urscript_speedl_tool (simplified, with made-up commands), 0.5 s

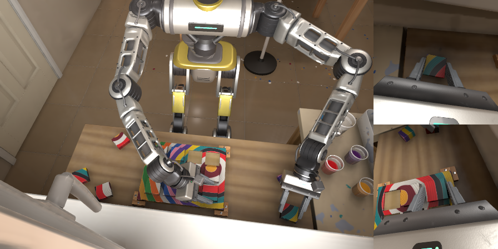R 61 806 256, 70 71 -9, -13 0 -99, 54. L 318 820 197, -24 70 -67, -94 0 34, 49. Base. Camera 1643, -1 84 54, 100 2 0

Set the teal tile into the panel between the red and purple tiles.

right: speedl(in_tool([-0.001, 0.006, -0.082, -0.20, 0.00, 0.20]), a=5)
right: rq_move(93)
left: speedl(in_tool([0.039, 0.089, -0.018, -0.25, 0.00, 0.24]), a=5)
left: rq_move(165)
set_base([0.000, 0.000, 0.000])
